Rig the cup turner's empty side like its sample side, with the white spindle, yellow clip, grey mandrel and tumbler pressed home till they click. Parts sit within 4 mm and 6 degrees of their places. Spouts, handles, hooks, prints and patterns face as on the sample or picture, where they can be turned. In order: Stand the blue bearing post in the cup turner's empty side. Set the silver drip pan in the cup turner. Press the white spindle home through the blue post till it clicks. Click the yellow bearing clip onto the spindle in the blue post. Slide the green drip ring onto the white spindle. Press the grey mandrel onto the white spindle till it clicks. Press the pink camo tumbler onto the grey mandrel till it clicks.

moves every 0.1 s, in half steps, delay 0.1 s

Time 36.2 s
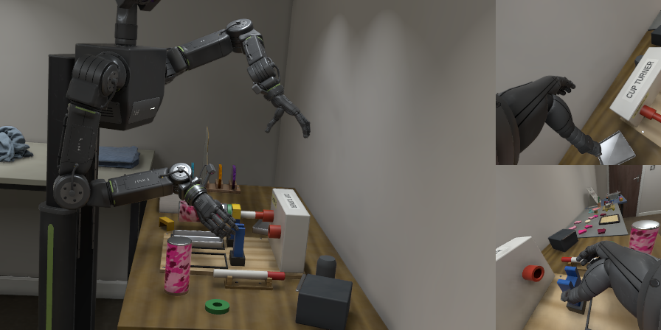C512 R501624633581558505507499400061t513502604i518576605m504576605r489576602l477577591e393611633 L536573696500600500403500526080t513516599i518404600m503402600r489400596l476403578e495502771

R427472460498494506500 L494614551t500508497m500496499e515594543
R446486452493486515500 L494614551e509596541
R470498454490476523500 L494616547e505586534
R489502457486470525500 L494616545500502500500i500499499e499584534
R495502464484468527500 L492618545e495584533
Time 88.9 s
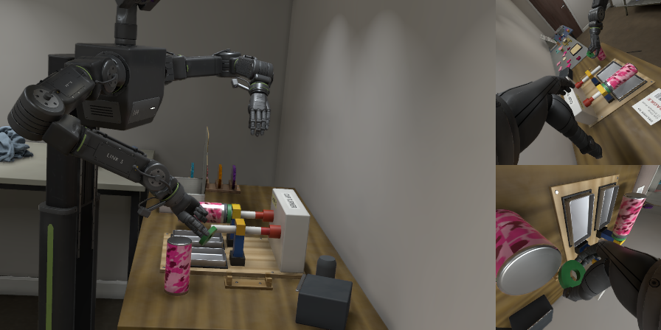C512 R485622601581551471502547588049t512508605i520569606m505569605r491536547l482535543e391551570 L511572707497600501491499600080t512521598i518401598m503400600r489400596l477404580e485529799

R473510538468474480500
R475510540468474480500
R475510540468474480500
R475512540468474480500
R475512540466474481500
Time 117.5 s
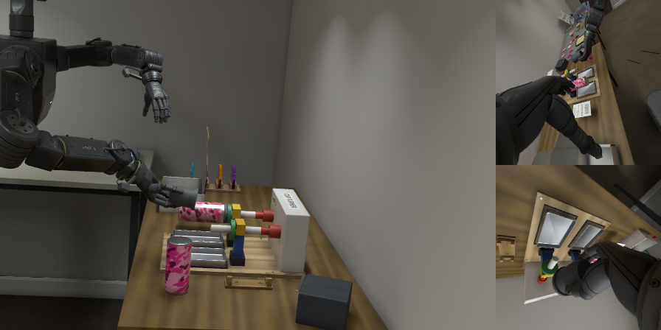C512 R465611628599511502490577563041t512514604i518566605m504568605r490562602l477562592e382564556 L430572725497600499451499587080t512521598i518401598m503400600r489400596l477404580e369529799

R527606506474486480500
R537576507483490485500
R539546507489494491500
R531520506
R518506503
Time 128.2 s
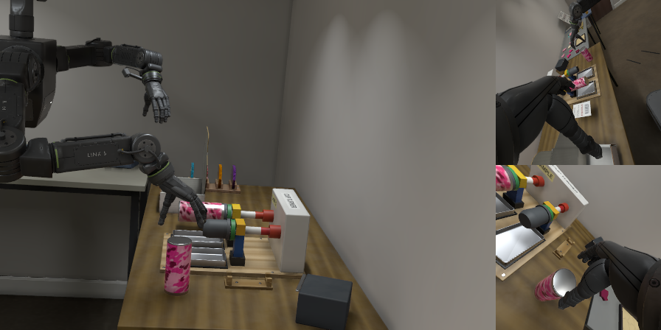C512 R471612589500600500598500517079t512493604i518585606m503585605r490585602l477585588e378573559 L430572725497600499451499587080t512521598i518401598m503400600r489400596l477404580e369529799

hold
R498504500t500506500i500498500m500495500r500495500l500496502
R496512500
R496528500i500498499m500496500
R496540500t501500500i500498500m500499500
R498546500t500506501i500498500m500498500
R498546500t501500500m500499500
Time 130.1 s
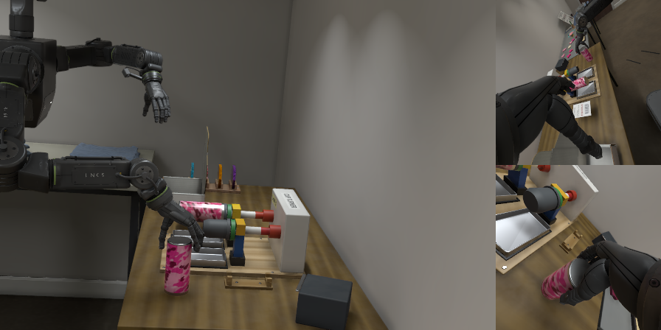C512 R471626589500600500598500517067t513499605i518580606m504579605r490579602l477580590e376579563 L430572725497600499451499587080t512521598i518401598m503400600r489400596l477404580e369529799

Rt500511500i500490500m500488500r500488500l500492501
Rt500498500i500490500m500501500r500495500l500495500
Rt500509500i500499500m500498500r499500500l500499500
Rt501529496i500492499m500494499r500499500
Rt503546487i499483497m500488497r500496499
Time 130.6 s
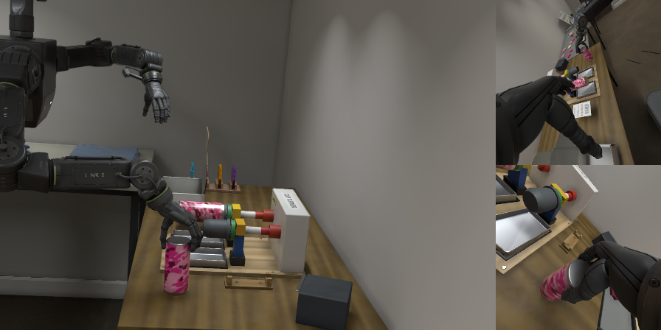C512 R471626589500600500598500517054t513504605i518569606m503572606r490567602l477568592e376579563 L430572725497600499451499587080t512521598i518401598m503400600r489400596l477404580e369529799

Rt504546485i499477496m500485497r501493499
Rt503546483i499474494m501481496l500499500
Ri500473494l500497500
Rr501492499
hold
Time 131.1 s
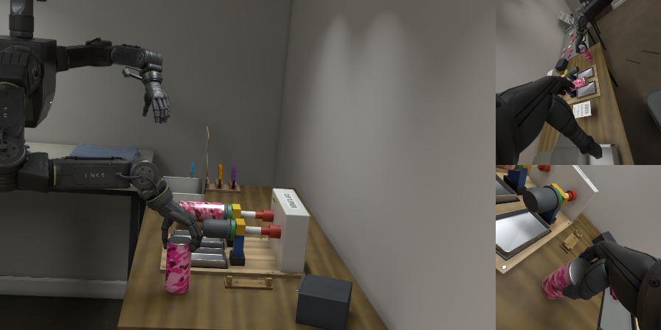C512 R471626589500600500598500517050t514509605i517571606m503572605r489568602l477568592e376579563 L430572725497600499451499587080t512521598i518401598m503400600r489400596l477404580e369529799

hold
R498492500t501543485i498476495m500483496r500493499
R498482500t501541486i498477495
R496466502496496498500t500540487i499478496
R494454504492490497500m501484497r501494499
R489448509486480495500
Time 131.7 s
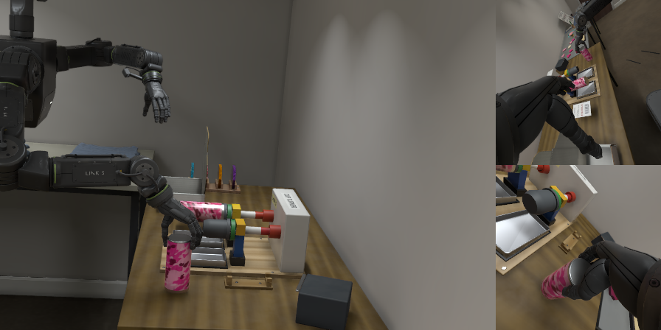C512 R471624589500600499598500518050t514508605i517570605m502572605r489567602l477566592e377578562 L430572725497600499451499587080t512521598i518401598m503400600r489400596l477404580e369529799

R481452514479472494500
R475462518475466492500
R473470518473464492500
R472478520473464492500
R470482521473464492500
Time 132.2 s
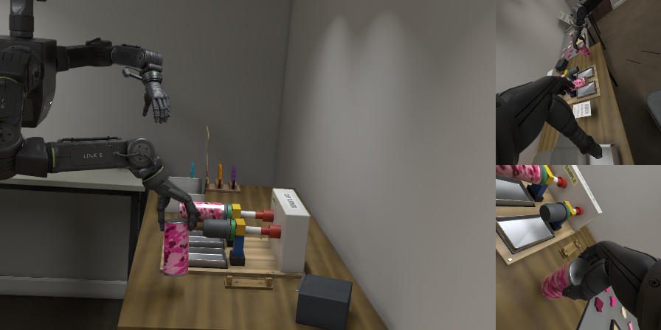C512 R468615591507599485593499538050t514508605i518570605m503572605r489567602l477566592e375570557 L430572725497600499451499587080t512521598i518401598m503400600r489400596l477404580e369529799

R468488521473464490500
R467492519471466490500
R468496521471466490500t500541487m501484497
R468500521471466492500
R469502519471466492500
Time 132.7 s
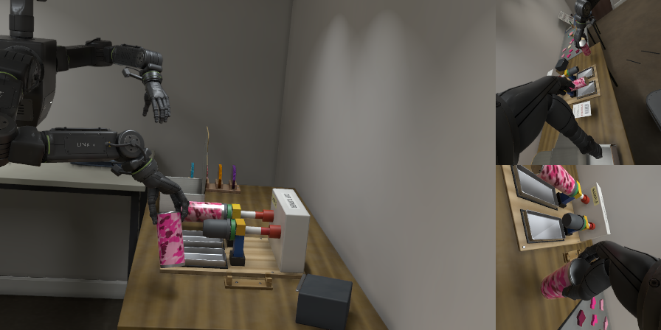C512 R462612595521592467579504561050t514508605i518570605m503572605r489567602l477566592e373563553 L430572725497600499451499587080t512521598i518401598m503400600r489400596l477404580e369529799

R471506518471466492500
R471508518471466492500
R473508518471466492500
R473510518471466490500
R473510518471468490500
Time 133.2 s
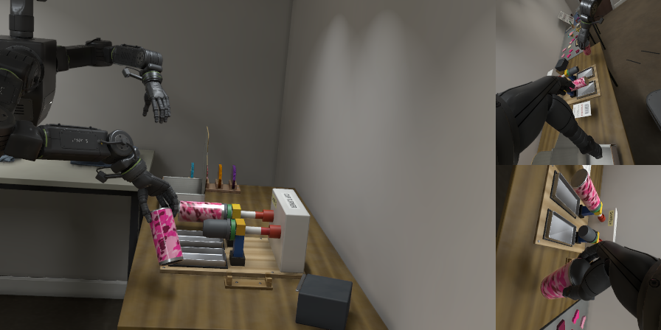C512 R457613598535583456563514576050t513508605i518570605m503572605r489567602l477566592e372559552 L430572725497600499451499587080t512521598i518401598m503400600r489400596l477404580e369529799

R475512518471468490500
R475512516471468492500
R477512518469466490500
R477512518469468490500
R479514518469468490500
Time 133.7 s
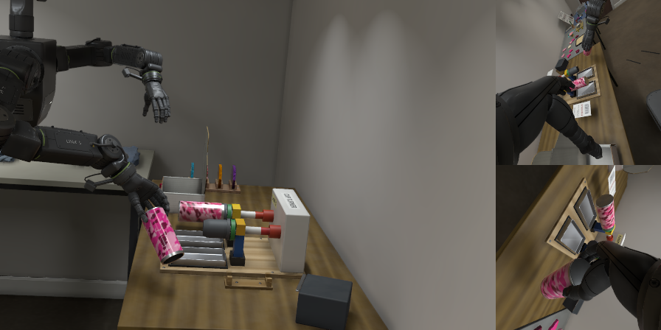C512 R452616602555567450541530586050t513508605i518570605m503572605r489567602l477566592e371558551 L430572725497600499451499587080t512521598i518401598m503400600r489400596l477404580e369529799

R479514518469468490500
R481516518469468490500
R482516520469468490500
R482516520469470490500
R483514519469470490500
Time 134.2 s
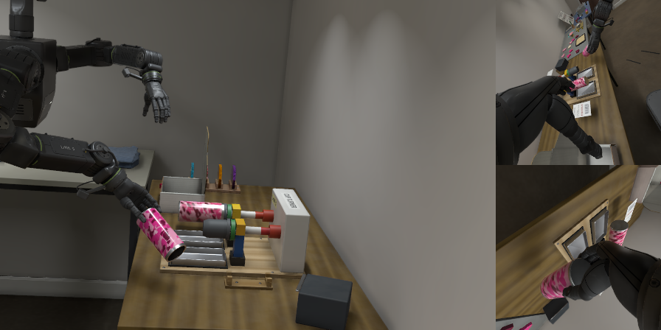C512 R448619606572550452523549584050t513508605i518570605m503572605r489567602l477566592e371562552 L430572725497600499451499587080t512521598i518401598m503400600r489400596l477404580e369529799

R483514519469470490500
R485514519467470491500
R486516521467470491500
R488516521467470491500
R488516521467470491500
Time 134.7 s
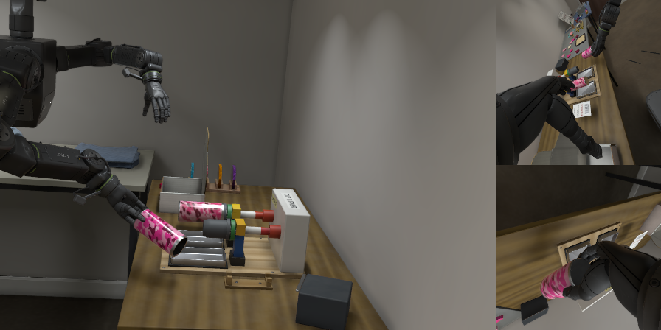C512 R446622611585533460509567573050t513508605i518570605m503572605r489567602l477566592e370566554 L430572725497600499451499587080t512521598i518401598m503400600r489400596l477404580e369529799

R490514523467470491500
R492514525467470491500
R494514525467470491500
R494514527467470491500
R498512526467470489500
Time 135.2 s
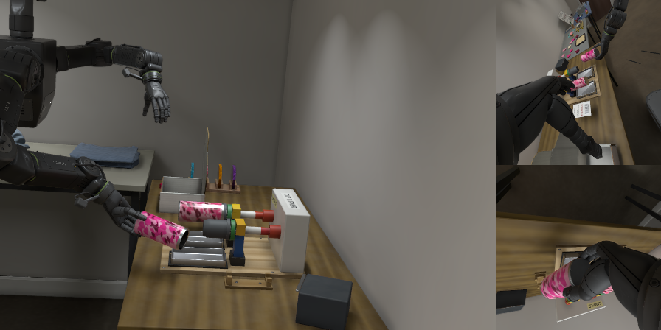C512 R445625616594519473500582557050t513508605i518570605m503572605r489567602l477566592e370572557 L430572725497600499451499587080t512521598i518401598m503400600r489400596l477404580e369529799

R500512528467472489500
R506512528467472489500
R512510529465472491500
R520508526465472491500
R526506522467474491500
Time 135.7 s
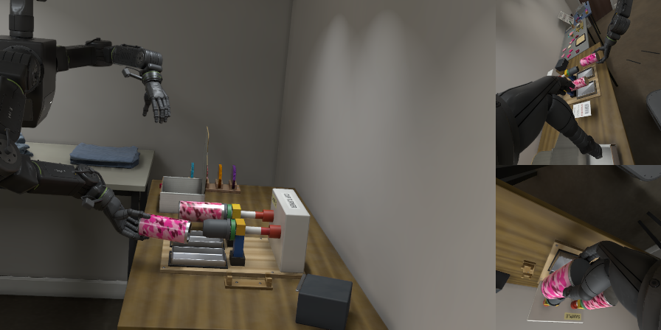C512 R446628624600506494497595530050t513508605i518570605m503572605r489567602l477566592e371577560 L430572725497600499451499587080t512521598i518401598m503400600r489400596l477404580e369529799

R527504516473478492500
R523502508481484493500
R514500505488490497500
R506498502
hold
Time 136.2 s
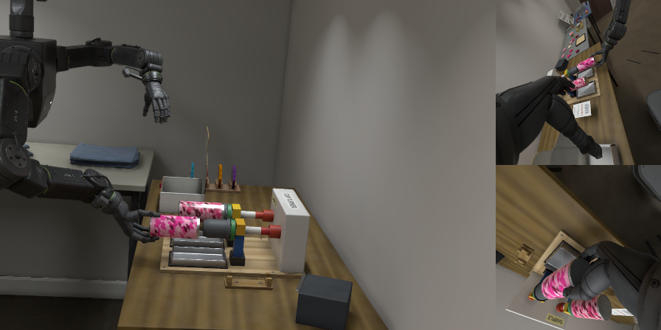C512 R451629627600500508499599511050t513508605i518570605m503572605r489568602l477566592e375580563 L430572725497600499451499587080t512521598i518401598m503400600r489400596l477404580e369529799

hold
R500498498
R504498498500500498500
R508498497i498477496r502493499
R514498497
R522498498498500498500
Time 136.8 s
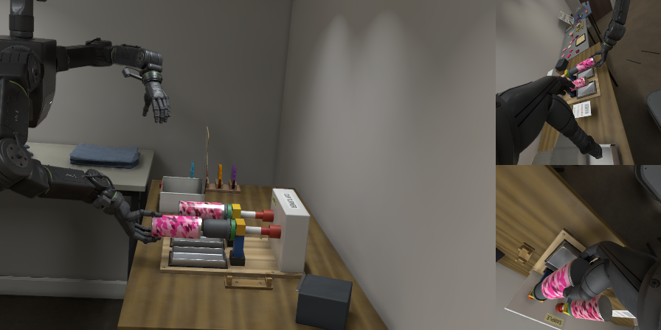C512 R453629627600500509499600510050t513508605i518570605m503572605r489568602l477566592e376580563 L430572725497600499451499587080t512521598i518401598m503400600r489400596l477404580e369529799

R530498502
R536498503t501542486m502483496
R538498503
R539498505
R538498503
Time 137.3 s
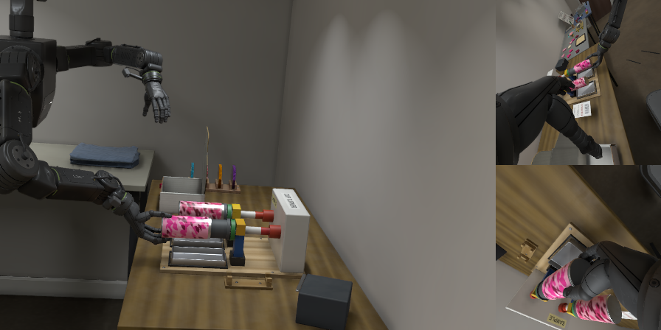C512 R460629628600500509500600509050t513508605i517570605m504572605r490568602l477566592e379581565 L430572725497600499451499587080t512521598i518401598m503400600r489400596l477404580e369529799

R538496503
R536496503
R532496503
R528498502
R524498502
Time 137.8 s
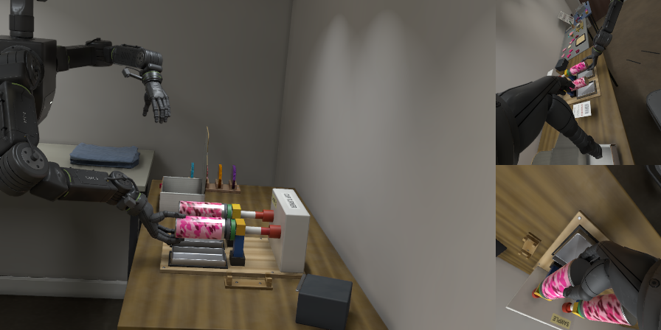C512 R468629629600500509500600509050t512508605i517570605m504572605r490568602l477566592e384582568 L430572725497600499451499587080t512521598i518401598m503400600r489400596l477404580e369529799

R526496502
R532496501
R534498501t504544485i500477495m499484497r500494500
R536496501
R536498501t505545484i500476495
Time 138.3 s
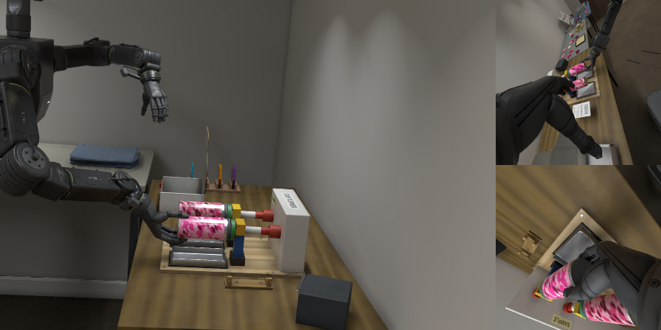C512 R470629629600500510499600509050t512508604i518570605m504572605r490568602l477566592e385583570 L429572725497600499451499587080t512521598i518401598m503400600r489400596l477404580e369529799

R536498501
R534498501
R520496500
R508496497502500498500t504544485i499477496
R506498498
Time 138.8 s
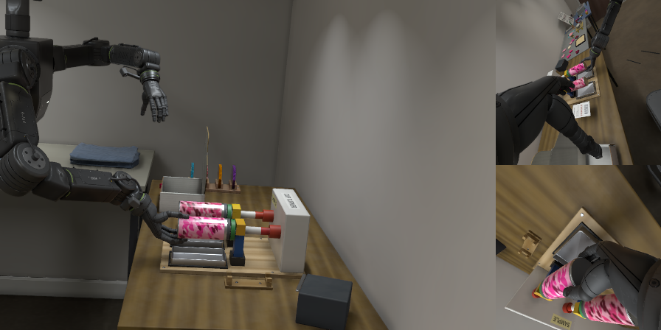C512 R470629629600500510499600509050t513509604i519570605m503572605r489568602l477566592e385583570 L428572725497600499451499587080t512521598i518401598m503400600r489400596l477404580e369529798

R508498499
hold
hold
hold
R506498500t503534492i499483498m501488499r500495500
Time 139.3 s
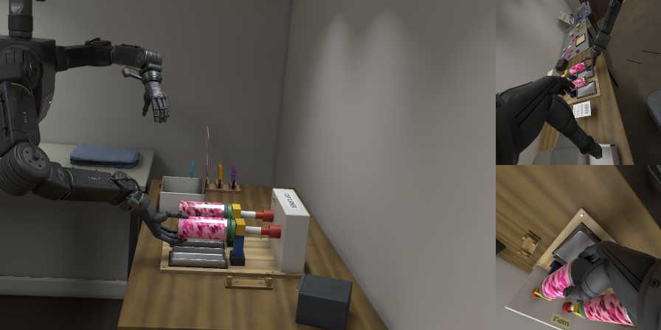C512 R470629629599500510499600509050t513509604i519570605m503572605r489568602l477566592e385583569 L430572725497600499451499587080t512521598i518401598m503400600r489400596l477404580e369529799

R502498500t501512499i499494500m500496500r500498500
Rt500499500i500501500m499500500r500501500l500501500
R500496500t500499500m500501500l500502500
R496496498t500499500i500502500m500502500r500502500l500503500
R486498497t500499500i500502500m500502500r500503500l500503500
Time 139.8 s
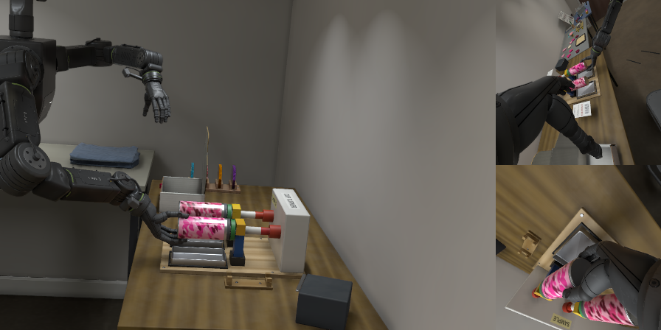C512 R470629629599500510499600509054t513506604i519572605m503574605r489569602l477567592e384583569 L430572725497600499451499587080t512521598i518401598m503400600r489400596l477404580e369529799

R470498496t500495499i500505500m500505500r500506500l500506500
R452498496t500490500i500510500m500510500r500510500l500511498
R431494489t500487500i499510500m500513500r500514500l500513496
R421488486t500492500r501509500l500509496
R426472478m501503500
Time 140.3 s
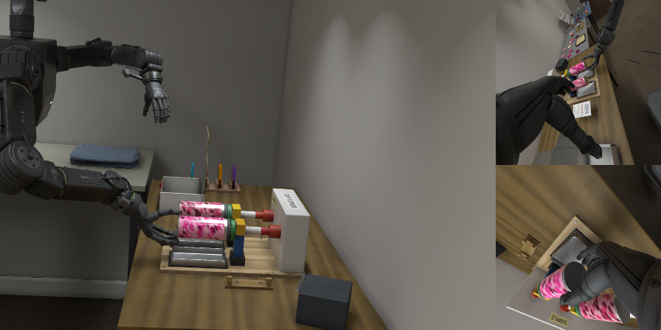C512 R462628628600499510500600510076t512496604i518583605m503585605r489581603l476580590e380581566 L430572725497600499451499587080t512521598i518401598m503400600r489400596l477404580e369529799

R442460473m501498500l500502499
R464462475m500496500
R480474482
R491486491
hold
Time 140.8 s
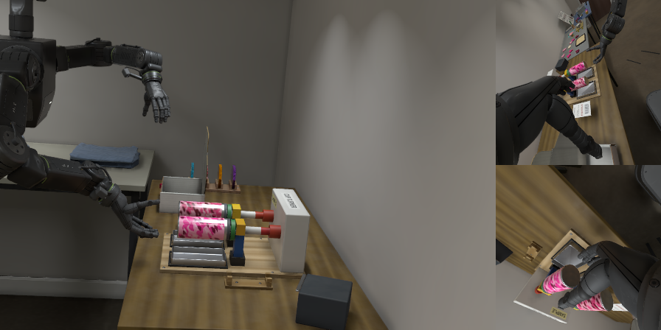C512 R451622623600499510500600510080t512493604i518585605m503585605r490585602l476584588e376572558 L430572725497600499451499587080t512521598i518401598m503400600r489400596l477404580e369529799

hold
hold
hold
hold
hold
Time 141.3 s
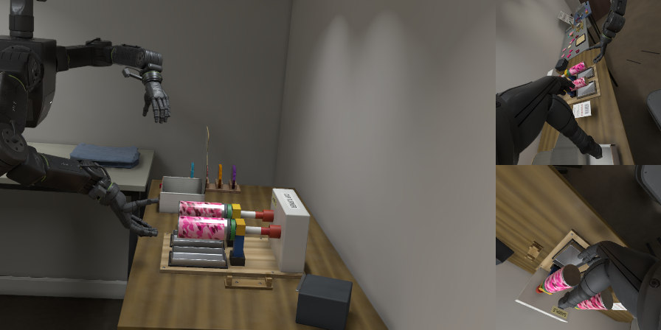C512 R451621622600499510500600510079t512493604i518585605m503585605r490585602l476584588e375571558 L430572725497600499451499587080t512521598i518401598m503400600r489400596l477404580e369529799

hold
hold
hold
hold
hold
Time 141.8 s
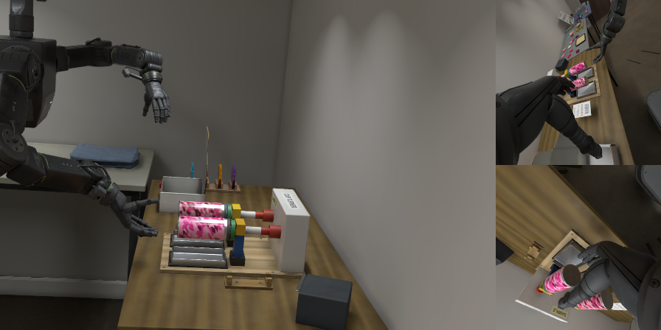C512 R451621622600499510500600510079t512493604i518585605m503585605r490585602l476584588e375571558 L430572725497600499451499587080t512521598i518401598m503400600r489400596l477404580e369529799

done
